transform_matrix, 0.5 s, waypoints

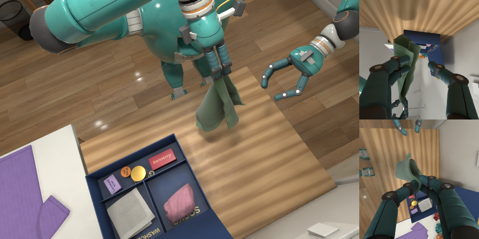R 458 -70 423, 33 17 -93, 94 0 34, 0, tips 0 -9 147, 12 6 147, -12 7 148. L 485 102 263, 20 -84 -51, 97 23 1, 36, tips 0 27 146, 12 -26 146, -12 -26 147. Base. Camera 719 -216 852, -39 5 -92, 34 94 -9
right matrix: -0.062 0.942 0.330 0.458 0.985 0.004 0.173 -0.070 0.161 0.336 -0.928 0.423; gripper: 0.000; thumb: 0.000 -0.009 0.147; index: 0.012 0.006 0.147; middle: -0.012 0.007 0.148
left matrix: -0.105 0.974 0.201 0.485 0.498 0.227 -0.837 0.102 -0.861 0.012 -0.509 0.263; gripper: 0.036; thumb: 0.000 0.027 0.146; index: 0.012 -0.026 0.146; middle: -0.012 -0.026 0.147
base: 0.000 0.000 0.000

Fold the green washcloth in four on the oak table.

right matrix: -0.062 0.942 0.330 0.457 0.985 0.004 0.173 -0.070 0.161 0.336 -0.928 0.423; thumb: 0.000 0.005 0.140; index: 0.012 -0.003 0.143; middle: -0.012 -0.006 0.143
left matrix: -0.110 0.971 0.213 0.485 0.484 0.239 -0.842 0.104 -0.868 0.011 -0.496 0.234; index: 0.012 -0.027 0.146
